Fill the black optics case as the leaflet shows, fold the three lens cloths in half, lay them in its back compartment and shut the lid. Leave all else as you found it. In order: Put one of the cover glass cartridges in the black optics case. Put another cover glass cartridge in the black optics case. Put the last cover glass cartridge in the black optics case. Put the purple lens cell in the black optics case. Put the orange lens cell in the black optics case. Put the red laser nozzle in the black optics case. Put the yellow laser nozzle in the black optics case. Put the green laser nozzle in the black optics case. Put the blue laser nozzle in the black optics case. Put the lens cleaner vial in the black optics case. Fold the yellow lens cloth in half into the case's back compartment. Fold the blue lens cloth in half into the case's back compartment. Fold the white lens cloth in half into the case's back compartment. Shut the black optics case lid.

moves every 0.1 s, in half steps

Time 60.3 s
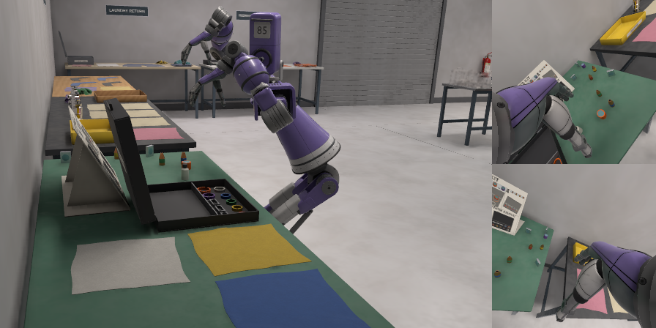C516 R445541793500600500400500498096t515488623i521606624m504606625r487607622e468530859 L463572711500600500600500502096t515512623i521394624m504394625r487393622e527578678

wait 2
Ri501500500r500489501
Ri502500500m501500500r500458494
Rm502500500r502436467
Rm502500500r503448447
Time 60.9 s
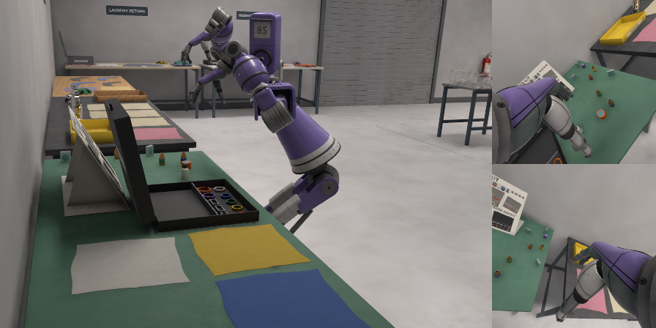C516 R445541793500600500400500498096t515488623i523605624m505606625r488564615e468530859 L463572711500600500600500502096t515512623i521394624m504394625r487393622e527578678

Ri501500500r502476456
Rr501496478
Rr500499493
Rr500500495
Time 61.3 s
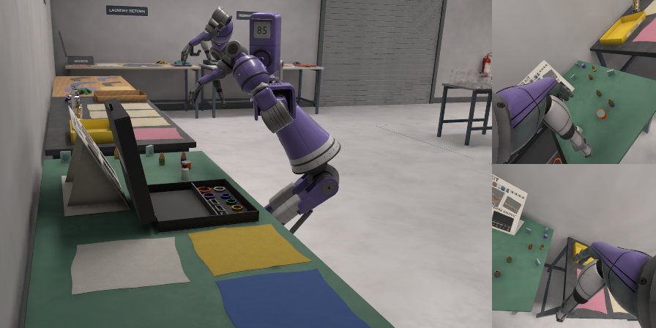C516 R445541793500600500400500498096t515488623i524605624m506606625r490540570e468530859 L463572711500600500600500502096t515512623i521394624m504394625r487393622e527578678

hold
R502502498498500498500
R504504494494498496500
R506508492488498492500e500502512
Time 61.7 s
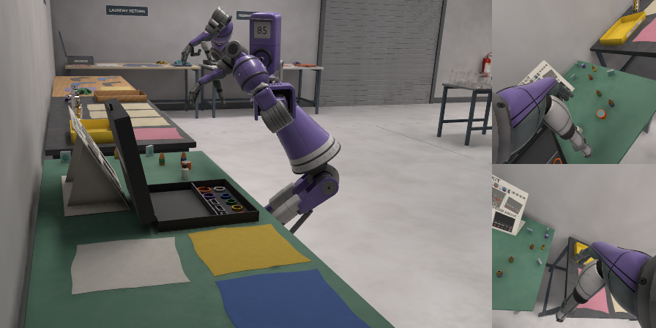C516 R445541793501600498400501497096t515488623i524605624m506606625r490540566e468530860 L463572711500600500600500502096t515512623i521394624m504394625r487393622e527578678

R510510488484498489500e503500518
R513510486479498485500e501502520
R517512481475496481500e499506522
R523512479471498477500e499508526
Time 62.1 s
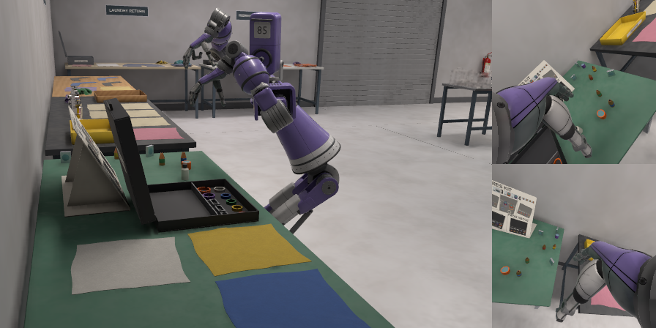C516 R448543789512598483401511494096t515488623i524605624m506606625r490540566e468531864 L463573711500600500600500502096t515512623i521394624m504394625r487393622e527578678

R529510477467500473500e499508530
R535504475463502465500e499510534
R541498473459504459500e501512538
R545492474454506452500e502516542
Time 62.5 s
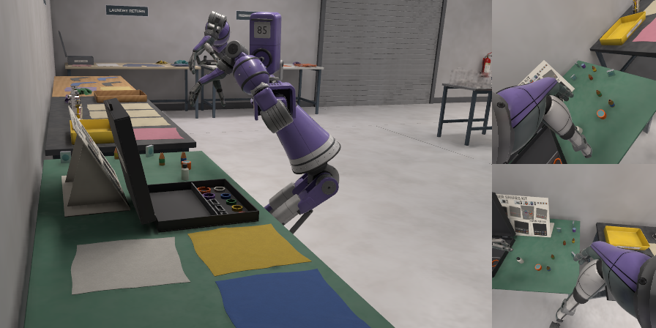C516 R457544782534584459406533490096t515488623i524605624m506606625r490540566e468533871 L463573711500600500600500502096t515512623i521394624m504394625r487393622e527578678

R549482476452510444500e504518546
R549468480450514438500e506518548
R545452484447518430500e506520548
R538438491447520420500e508524552
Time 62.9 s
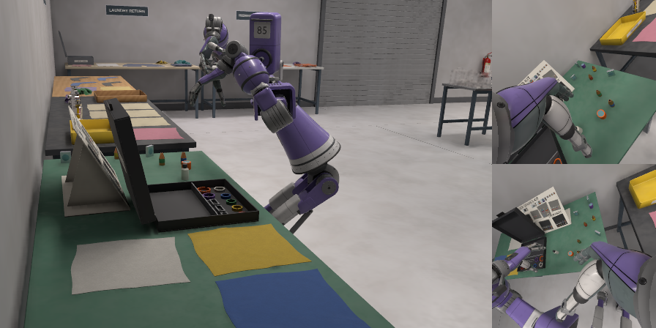C516 R468536777557543430427565480096t515488623i524605624m506606625r490540566e469537881 L463572711500600500600500502096t515512623i521394624m504394625r487393622e527578678

R526424499447524410500e512526556
R506416510449526404500e514528556
R485410523448528396500e516530555
R459410535450530388500e520532557
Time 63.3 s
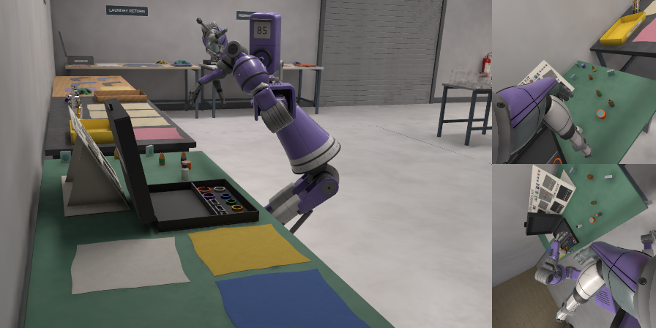C516 R470516777547473416478588459096t515488623i524605624m506606625r490540566e472542892 L463572711500600500600500502096t515512623i521394624m504394625r487393622e527578678

R434416552450532380500e522536557
R408434565449532374500e526536557
R385456582449532368500e530538557
R367490595449532364500e532538553
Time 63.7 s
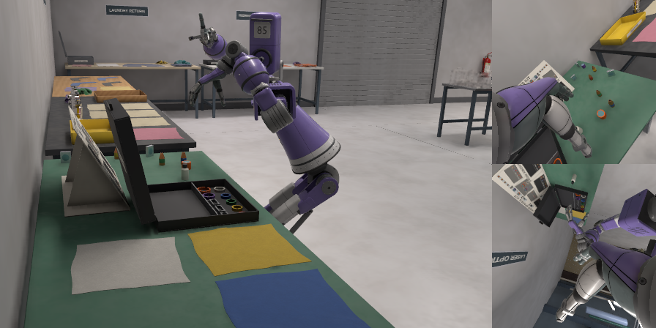C516 R449500791478430432537558428096t515488623i524605624m506606625r490540566e478549904 L463572711500600500600500502096t515512623i521394624m504394625r487393622e527578678

R362528605449532362500
R364568615447532358500
R382602618447534364500
R399622630449540372500e548536544
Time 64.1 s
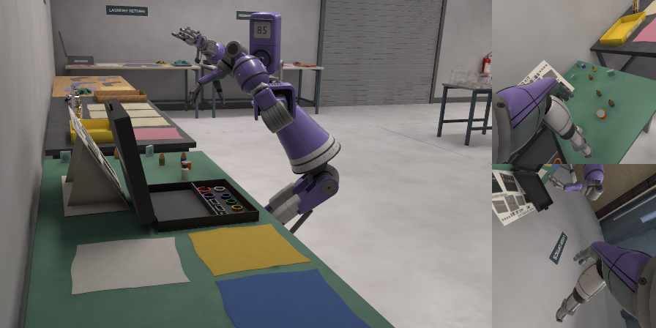C516 R418514817409474468538480410096t515488623i524605624m506606625r490540566e486557914 L463573711500600500600500502096t515512623i521394624m504394625r487393622e527578678

R419622651458548389500e552538542
R442602676473556413500e559532540
R469570703494558438500e567528538
R498542716510550456500
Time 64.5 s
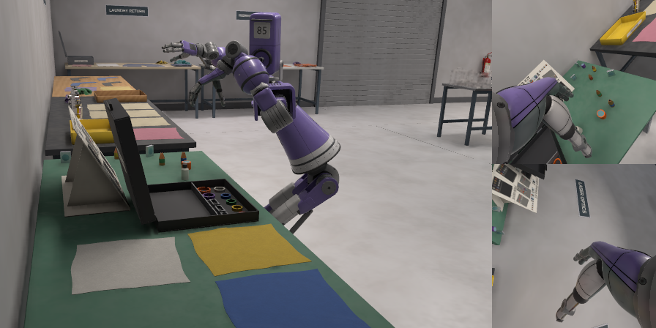C516 R404538855406534505478453415096t515488623i524605624m506606625r490540566e499565923 L463572711500600500600500502096t515512623i521394624m504394625r487393622e527578678

R523524705521536465500
R543518683523522471500
R558522664521510471500
R566536654515500467500
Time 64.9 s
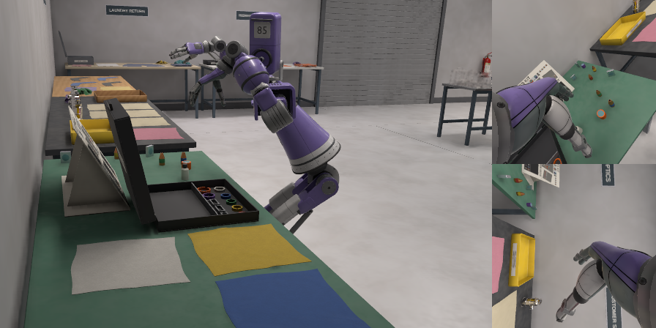C516 R413545895419552527454473415096t515488623i524605624m506606625r490540566e512571928 L463573711500600500600500502096t515512623i521394624m504394625r487393622e527578678

R566558654505498462500
R553580642492502454500
R536592623484510451500
R528592599482514453500
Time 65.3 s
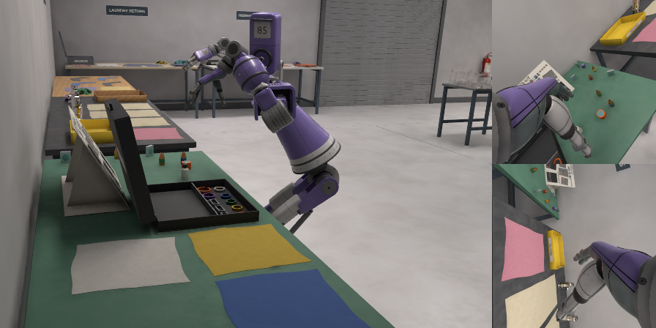C516 R425562924440576524447485416096t515488623i524605624m506606625r490540566e519575930 L463572712500600500600500502096t515512623i521394624m504394625r487393622e527578678

R531590589482516453500
R539580575480516457500
R542570563481514461500
R544564554483512465500
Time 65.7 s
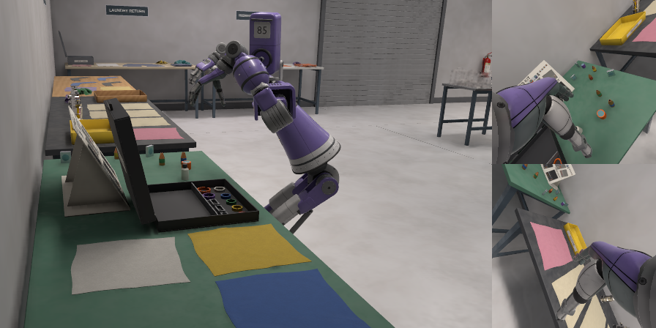C516 R435580941470594516435492424096t515488623i524605624m506606625r490540566e518576930 L463572711500600500600500502096t515512623i521394624m504394625r487393622e527578678

R544556542485510469500
R541548535485508473500
R539538529487506476500
R533530523489506480500
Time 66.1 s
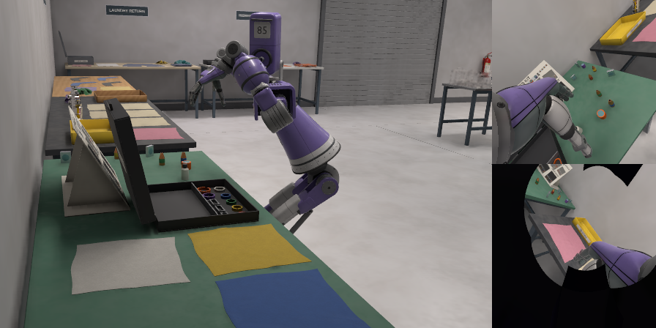C516 R445591948490599506430497429096t515488623i524605624m506606625r490540566e518576930 L463572711500600500600500502096t515512623i521394624m504394625r487393622e527578678

R529524517491506484500
R522518513494504488500
R516512509494502492500
R508508504
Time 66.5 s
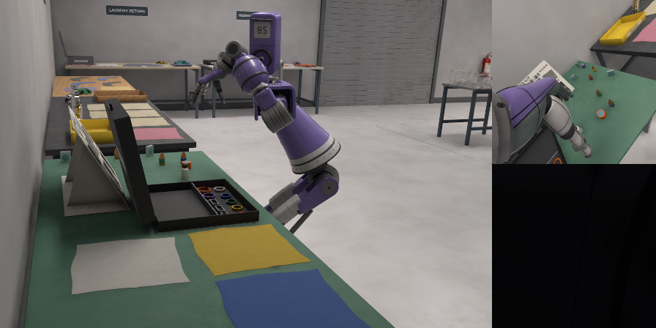C516 R450595951499600500428500431096t515488623i524605624m506606625r490540566e517577930 L463572711500600500600500502096t515512623i521394624m504394625r487393622e527578678

R502502500500500498500
hold
hold
R500500500
B501500501
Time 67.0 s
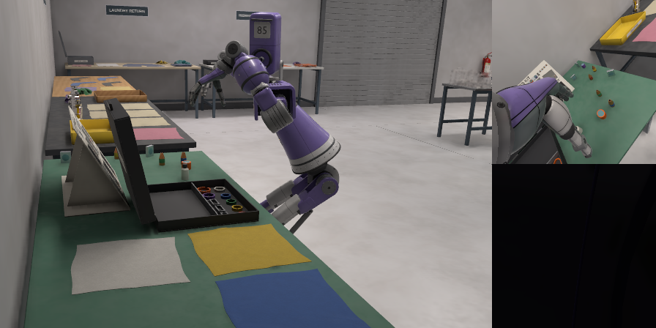C516 R450595951500600500428500431096t515488623i524605624m506606625r490540566e517577930 L463572711500600500600500502096t515512623i521394624m504394625r487393622e527578678

B505502510
B512506526
B521511543
B528514557
